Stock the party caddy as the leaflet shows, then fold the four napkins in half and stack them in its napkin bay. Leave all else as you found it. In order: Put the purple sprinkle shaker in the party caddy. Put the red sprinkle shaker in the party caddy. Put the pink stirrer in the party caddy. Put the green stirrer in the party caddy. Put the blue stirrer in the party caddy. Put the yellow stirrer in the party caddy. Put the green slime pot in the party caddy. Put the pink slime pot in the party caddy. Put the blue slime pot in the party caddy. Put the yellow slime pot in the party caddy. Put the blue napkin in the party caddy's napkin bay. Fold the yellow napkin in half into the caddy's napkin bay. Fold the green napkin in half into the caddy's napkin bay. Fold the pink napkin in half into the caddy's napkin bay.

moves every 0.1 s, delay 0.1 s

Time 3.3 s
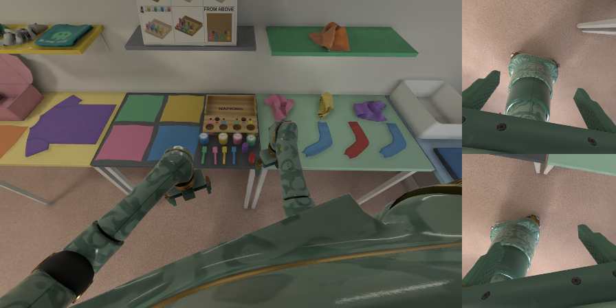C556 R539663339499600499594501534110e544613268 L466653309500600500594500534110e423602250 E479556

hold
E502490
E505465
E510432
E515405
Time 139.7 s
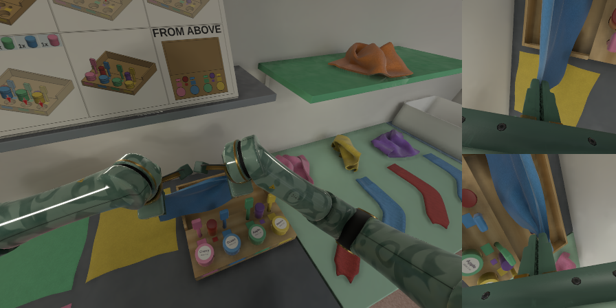C542 R502607339487587548477450583002e569597294 L455607325487587548523550416002e396571272 E488542

R525501512500497500500e512509487 L526500507501497500500
R525500512e508511486 L526500507501497500500
R525500512500498499500e506510487 L525500506500497500500
R524500512500497499500e505508489 L524500506500497500500
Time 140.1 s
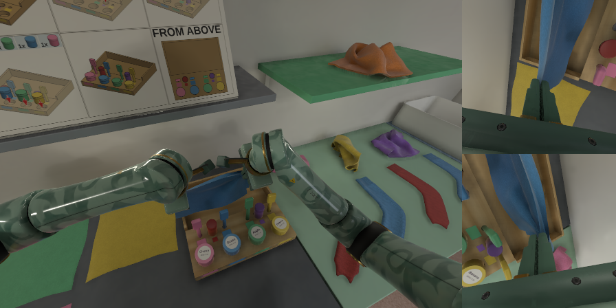C542 R513607344484587547473450582002e573601288 L466607329484587547527550418002e407570280 E488542

R521501510e503508490 L522500505
R517501507501499500500e500507491 L516500504500498500500
R509499504e500504495 L508500502
Re500500499 L502499500
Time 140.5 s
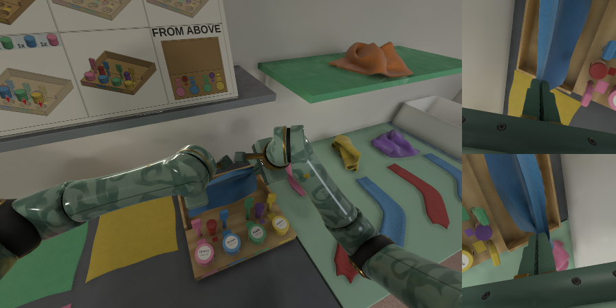C542 R520607347482587547471450581002e573604284 L474607330483587547530550418002e414570283 E488542

hold
hold
hold
hold
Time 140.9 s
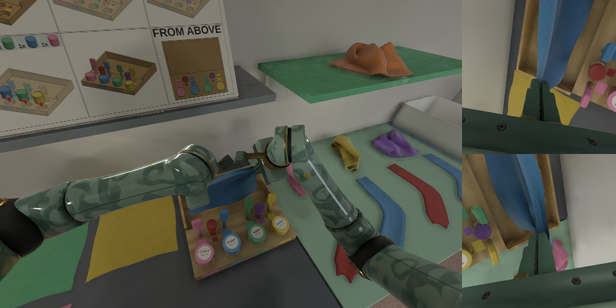C542 R520607347483587547471450581002e574604284 L474607331483587547530550418002e414570283 E488542

hold
hold
hold
hold
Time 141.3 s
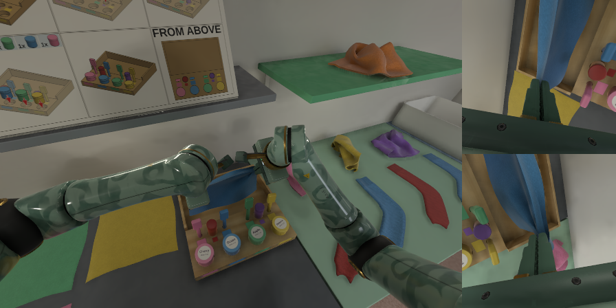C542 R520607347483587547471450581002e574604284 L474607331483587547530550418002e414570283 E488542

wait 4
R502507498499500499500e495505495 L501507498499500500500
R503514497497500498500e492508491 L502514496497500499500
R503518496496501498500e494507491 L502517495496500499500
R503519495495501498500e497506492 L502518495495500499500
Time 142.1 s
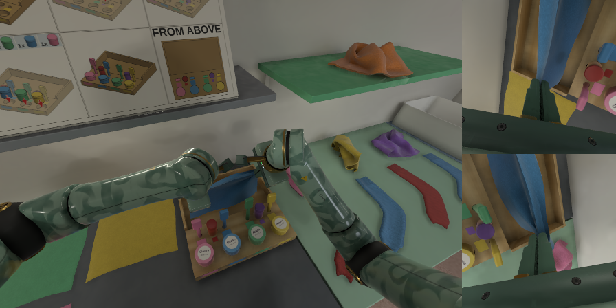C542 R521612346484589543470454584002e571607281 L474612329484589544530546417002e415573282 E488542

R503520497495500498500e494506492 L502519496495500498500
R502517499495500498500e490505493 L501517499495500498500
R500513502495500498500 L498514502495500498500
R498510505495500497500 L497510504494500498500
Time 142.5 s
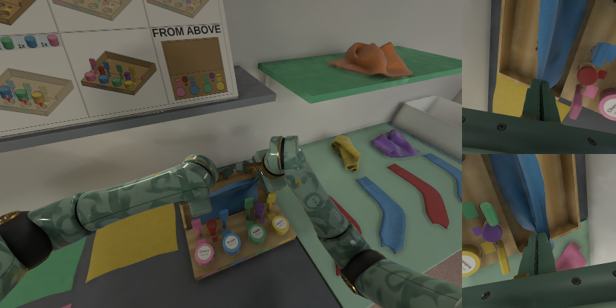C542 R522620346486592536469462587002e568609279 L475620329487592536531539413002e416576281 E488542

R497508508495500497500 L497508507494500498500
R498507509495501498500 L497508508494500498500
R498507509495501498500 L496508509495500498500
R497507510495500498500 L496508509495500498500
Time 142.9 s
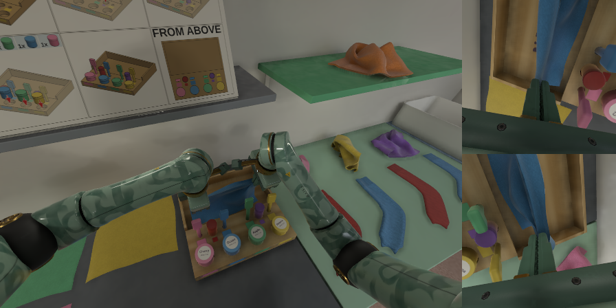C542 R520624350490595528468470590002e565606283 L473624333490595528533530410002e417577281 E488542

R497508510495500498500e487495508 L496509509495500498500
R497508510496500498500e484497506 L496509509495500498500
R497508510496500498500e485496507 L496508510495500498500
R497508510496500498500 L496508510496500499500
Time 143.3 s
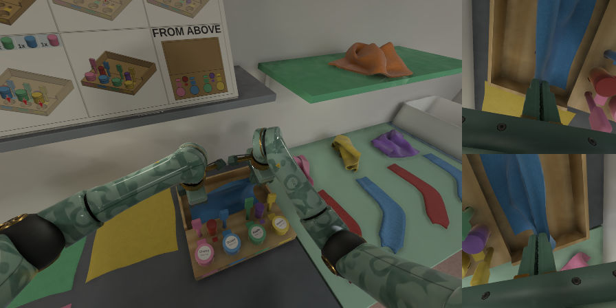C542 R519628354492598520467478592002e559604287 L472628337493598520534521408002e419577281 E488542

R497508510496501498500 L496509509497500499500
R497508509497501498500e486494505 L496509509497500499500
R497509509497500498500e482495503 L495509509496500499500
R497509509497500498500 L496509509496500499500
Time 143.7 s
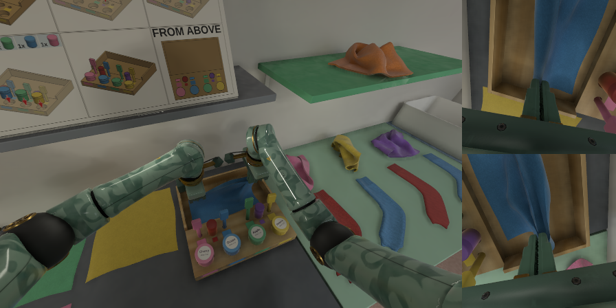C542 R517632358494599514466485593002e552601290 L470632342495599515534515407002e422578282 E488542

R498509509497500498500 L496510509497500499500
R498509509497500499500 L496510509497500499500
R498509509497500499500 L496509508497501499500
R498508508498501498500 L497509507497500499500
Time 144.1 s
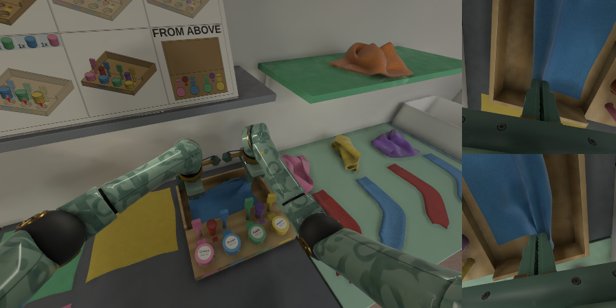C542 R516637362496600508466491594002e547597293 L469636345497600509534510406002e426578283 E488542

R498508508499501498500 L497509507498500499500
R498508507499500499500 L496509507498500499500
R499508507498500499500e488491505 L496509506498500500500
R499509507498500499500e486490505 L497508506498500500500
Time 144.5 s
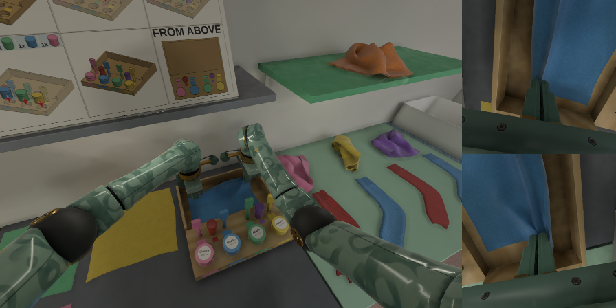C542 R515641365498600505466495594002e542594296 L468641349498600505534505406002e431577284 E488542

R498508506499500499500 L497508506498500500500
R499507505 L497507505
R500506504500501499500 L498506503
R499505503 L498506503
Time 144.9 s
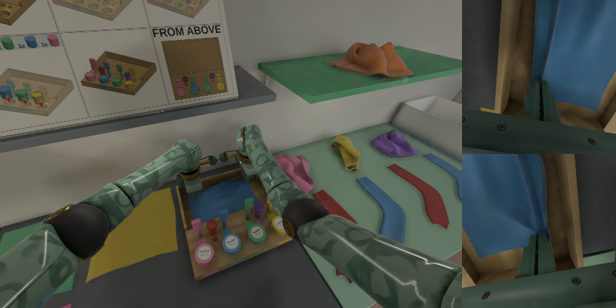C542 R514645368499600503466497594002e539590298 L467644351499600503534504406002e436577285 E488542

R499504503 L498505503
R500503503 L498504502
hold
R501500500
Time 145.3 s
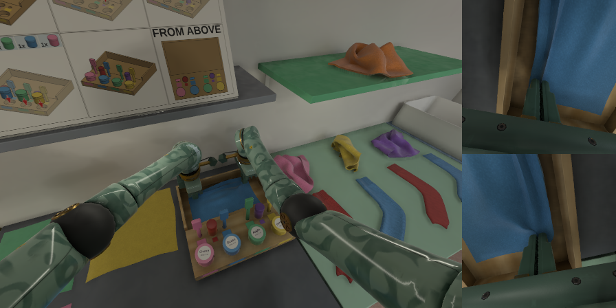C542 R513646369499600503466497594002e538588299 L467646352499600504534504406002e438576285 E488542

hold
hold
R503494497501500500500 L501494497
R504488495502500500500 L502488494502500501500
R504484493503500501500 L503484492503500501500
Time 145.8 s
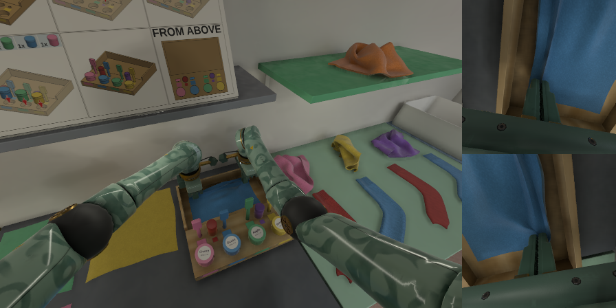C542 R514644368498600505466495594002e539591297 L467643351498600505534506406002e435577284 E488542

R504482491503500501500 L503482491502500501500
R505481491503500501500 L504481491502500501500
R505481491503500501500 L504481491503501502500
R504482489503500501500 L504482490503500502500
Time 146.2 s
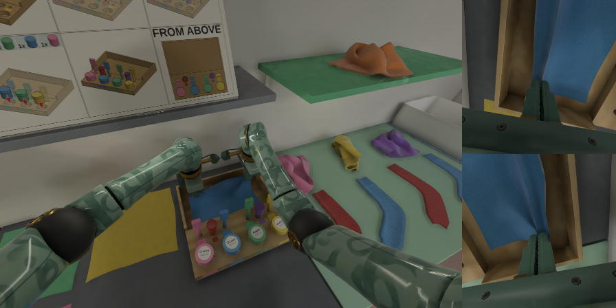C542 R515636364496599510466489593002e543597292 L469636347496599510534511406002e428577283 E488542

R505482488504500501500e517510494 L504482488504500501500
R505482487504500501500 L504483487504500502500
R505482486505500502500 L504483487504500502500
R505483486505500502500 L504482487504500502500
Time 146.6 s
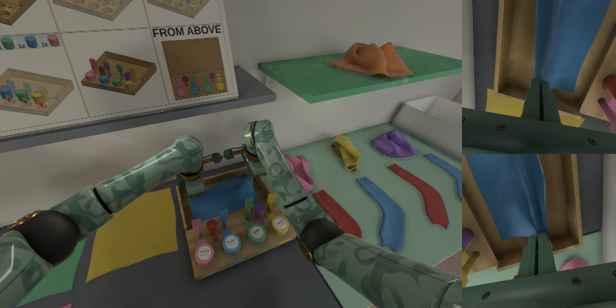C542 R517628359494598517467482592002e550602289 L471628342494598517534518408002e422577282 E488542

R505482486504500502500 L504482487504500502500
R505483486504500502500 L505484487504500502500
R505485486505500501500 L505485486505500502500
R505488486504500501500 L505488486504500502500
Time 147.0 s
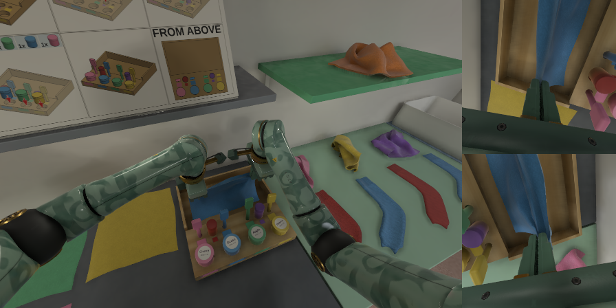C542 R519621353491597525467474591002e556605286 L473621336492597525533526409002e418575282 E488542

R505491486504500502500 L504491487503500502500
R505492486504500502500 L504493487503500502500
R505493485503500501500 L505493486503500502500
R505494486503500501500 L505494487503500501500
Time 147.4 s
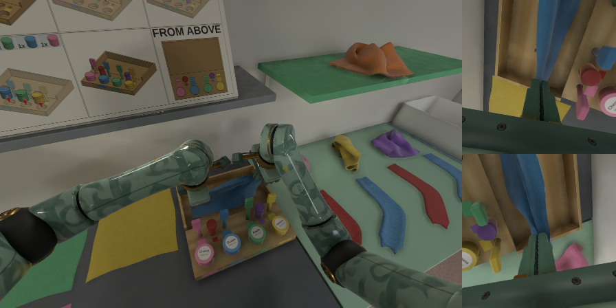C542 R522618347489595530468468589002e561607282 L475617331489595530532532411002e417574282 E488542

R504496488503500501500e512504493 L504497488502500501500
R503499489e511503495 L503499490501500501500
R503501491e506502496 L503500492
R502501493 L502501493
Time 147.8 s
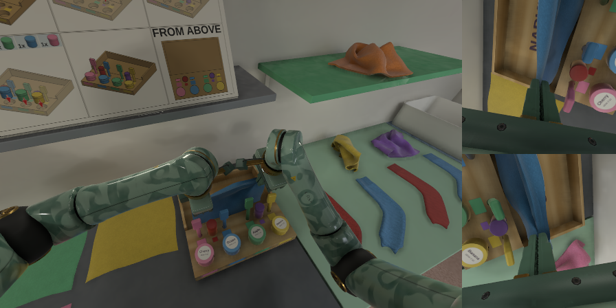C542 R523617343488594532468466588002e564609279 L477616326488594532532534412002e416574282 E488542

R502501494 L502501494
hold
hold
hold
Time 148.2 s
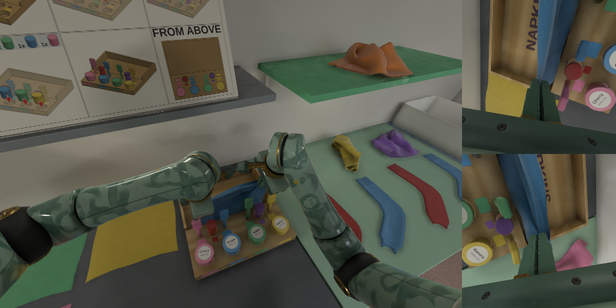C542 R524617341488594532468466588002e565609278 L477617325488594532532534412002e416574282 E488542

hold
hold
R501499499
L500499499
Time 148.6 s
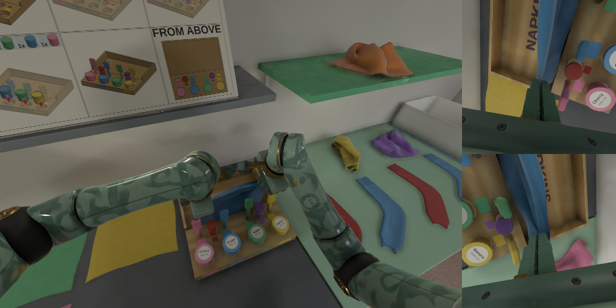C542 R524617341488594532468466588002e565609278 L477617325488594532532534411002e416574282 E488542

R501499500
hold
hold
hold
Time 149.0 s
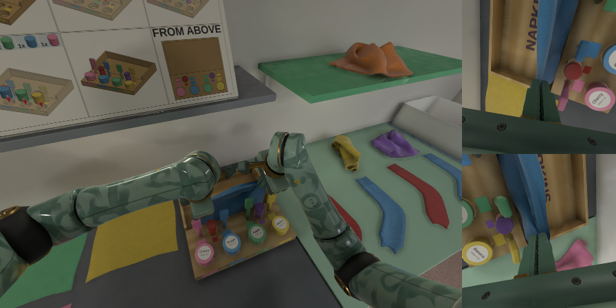C542 R524617341488594532468466588002e566609278 L477617325488594532532534411002e416574282 E488542

hold
hold
hold
hold
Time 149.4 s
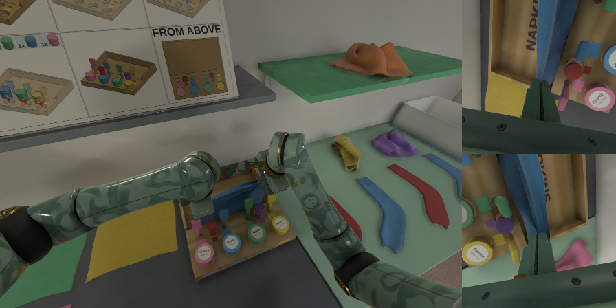C542 R524617341488594532468466588002e566609278 L477617325488594532532534411002e416574282 E488542

hold
R500502499498500499500 L500502499498500499500
R501505499496500498500 L500505499496500499500
R501506500495500498500 L500506500495500498500
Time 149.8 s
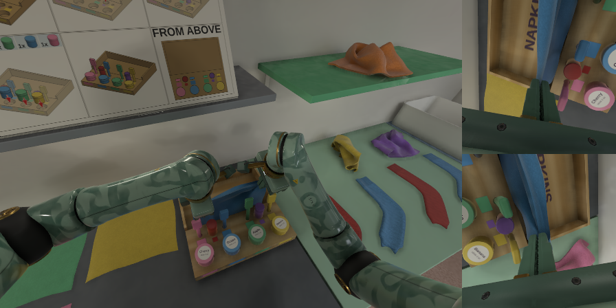C542 R524618341490595529468469589002e566609279 L477618325489595529532531410002e416574282 E488542

R500506500495500498500 L500506500495500498500
R499506502495500498500 L499506501495500498500
R499505503496500498500 L498506503496500498500
R499505504496500499500 L498505504496500499500
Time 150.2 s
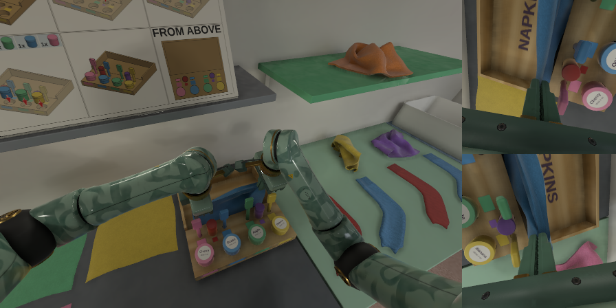C542 R524621342492597522467477591002e566607282 L477621325493597522533523408002e417576281 E488542

R498505505496500499500 L498505505496500499500
R498506507497501499500 L497506506497500499500
R497506508497500498500 L496507507497500499500
R497506508498500498500 L496507508498500499500
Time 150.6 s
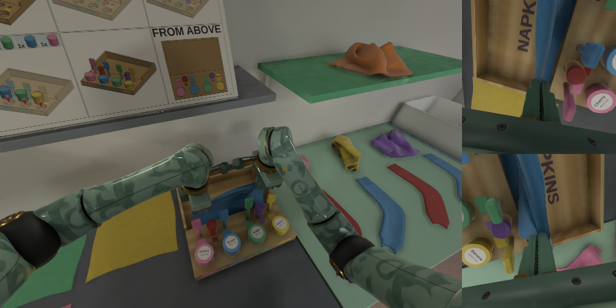C542 R523624345493598517467482593002e564606284 L476623328494598517533518407002e417576281 E488542

R498507508498500499500 L497507509498500499500
R497507508498500499500 L497507508498500499500
R497507509498500499500 L496507508498500499500
R497508509498500499500 L496508509498500500500
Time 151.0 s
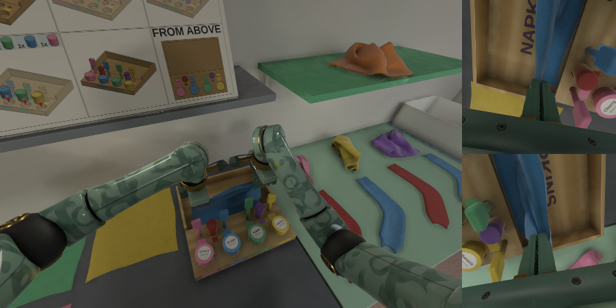C542 R521628349495599512466487593002e558604287 L475627332496599513533513407002e419578281 E488542

R497508509498500499500 L496508510498500500500
R497508510 L496508510498500499500
R496508510499501499500 L496509509
R496509509499501499500 L496509509499500500500
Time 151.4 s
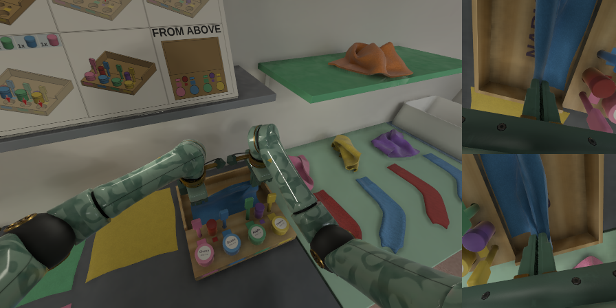C542 R519632354497600509466490594002e553602288 L473631337497600509534510406002e422578282 E488542

R497509510499500499500 L496509510498500500500
R497508510499500499500 L496509510
R497508510499500499500 L496509510499500499500
R497508509499500499500 L496508509
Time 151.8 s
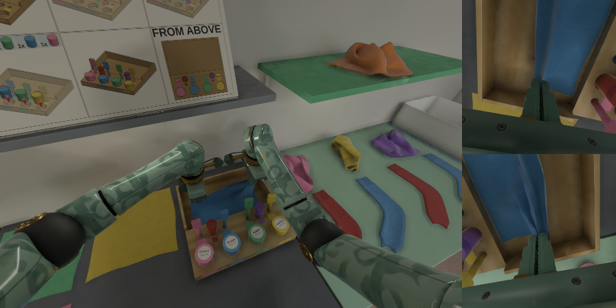C542 R518636358498600507466493594002e547600290 L471635341498600507534507406002e426579282 E488542

R497507508 L496507508499500500500
R497507509499500500500 L497507509
R498507509 L496507509499500500500
R497507509 L496507509
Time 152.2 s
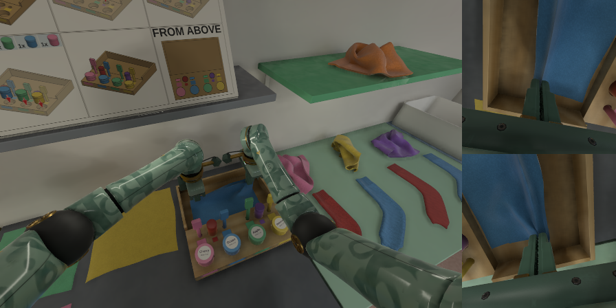C542 R516639362498600504466495594002e543597293 L470639345499600505534505406002e430578283 E488542

R497507509500500499500 L496507509
R498507508499500499500 L496507508499500500500
R497506508 L496507508
R498505508 L497505508
